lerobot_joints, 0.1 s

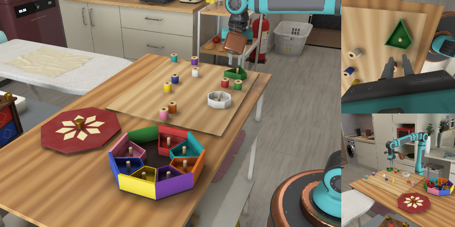R joints 11 -12 109 1 84 -114, 522 -84 90, 0 1 -100, -97 -23 0, 23. Base. Camera 288 1107 579, 34 -79 -52, -93 -38 -2
{"j1.pos": 10.6, "j2.pos": -12.2, "j3.pos": 108.6, "j4.pos": 0.6, "j5.pos": 83.9, "j6.pos": -114.2, "grip.pos": 21, "forward.pos": 0.0, "left.pos": 0.0, "turn_left.pos": 0.0}

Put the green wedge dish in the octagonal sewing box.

{"j1.pos": 15.7, "j2.pos": -11.8, "j3.pos": 110.8, "j4.pos": 0.2, "j5.pos": 81.0, "j6.pos": -117.2, "grip.pos": 21, "forward.pos": -0.2, "left.pos": -0.2, "turn_left.pos": 0.0}
